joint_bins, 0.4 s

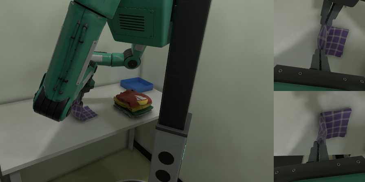R joints 20 14 -36 84 40 -100 59, 483 -98 141, -26 19 -95, -41 -91 -7, 4. L joints 19 11 -72 99 5 -83 50, 401 -61 143, 34 -10 -94, -38 -92 -4, 2. Torso joints 921. Base. Camera -182 719 603, 29 -88 -38, -93 -35 9

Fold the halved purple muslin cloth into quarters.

141 110 117 100 119 130 130 14 129 147 132 132 139 146 122 0 127 128 128 128
